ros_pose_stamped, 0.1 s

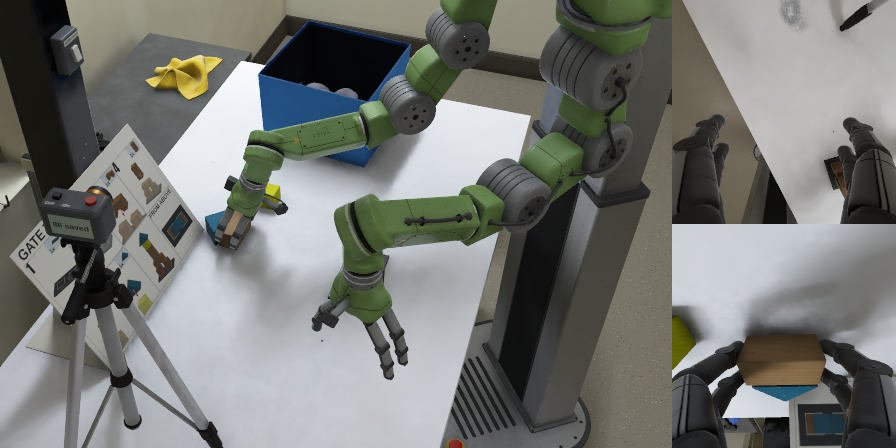R 576 -247 32, 27 -20 -94, 59 81 0, 81, tips 18 -51 147, 18 46 147, -18 46 147, -18 -51 147. L 479 313 250, 0 0 -100, 54 -84 0, 126, tips 18 74 147, 18 -74 147, -18 -74 147, -18 74 147. Base. Camera 786 1124 1297, -23 -70 -67, -95 30 1
right_pose: {position: {x: 0.5764, y: -0.2466, z: 0.0324}, orientation: {x: 0.303, y: 0.937, z: -0.055, w: 0.164}}
right_gripper: {position: 0.0809}
right_thumb: {thumb_x: 0.0184, thumb_y: -0.0509, thumb_z: 0.1468}
right_index: {index_x: 0.0184, index_y: 0.0461, index_z: 0.1466}
right_middle: {middle_x: -0.0184, middle_y: 0.0460, middle_z: 0.1466}
right_ring: {ring_x: -0.0184, ring_y: -0.0508, ring_z: 0.1469}
left_pose: {position: {x: 0.4794, y: 0.3129, z: 0.2498}, orientation: {x: 0.960, y: 0.279, z: 0.000, w: 0.002}}
left_gripper: {position: 0.1261}
left_thumb: {thumb_x: 0.0184, thumb_y: 0.0740, thumb_z: 0.1466}
left_index: {index_x: 0.0184, index_y: -0.0741, index_z: 0.1465}
left_middle: {middle_x: -0.0184, middle_y: -0.0741, middle_z: 0.1465}
left_ring: {ring_x: -0.0184, ring_y: 0.0741, ring_z: 0.1465}
base: {forward: 0.0000, left: 0.0000, turn_left: 0.000}

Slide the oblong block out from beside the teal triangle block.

right_pose: {position: {x: 0.5592, y: -0.2343, z: 0.0346}, orientation: {x: 0.304, y: 0.937, z: -0.055, w: 0.164}}
right_gripper: {position: 0.0660}
right_thumb: {thumb_x: 0.0184, thumb_y: -0.0390, thumb_z: 0.1468}
right_index: {index_x: 0.0184, index_y: 0.0287, index_z: 0.1456}
right_middle: {middle_x: -0.0184, middle_y: 0.0287, middle_z: 0.1456}
right_ring: {ring_x: -0.0184, ring_y: -0.0327, ring_z: 0.1459}
left_pose: {position: {x: 0.4793, y: 0.3126, z: 0.2500}, orientation: {x: 0.960, y: 0.279, z: 0.001, w: 0.002}}
base: {forward: -0.0002, left: 0.0000, turn_left: 0.000}
